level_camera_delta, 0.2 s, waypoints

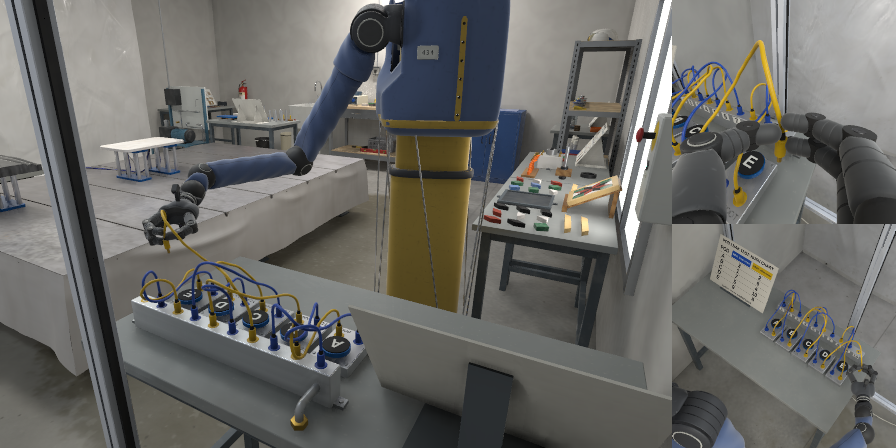R -454 423 1065, -1 20 -98, -100 5 2, 1, tips 0 -15 159, 15 6 160, -15 12 160. Base. Camera 605, 0 34 94, 100 0 0

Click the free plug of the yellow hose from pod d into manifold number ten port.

R499517446493501502499t500509496i500493496m500493496 B500500500
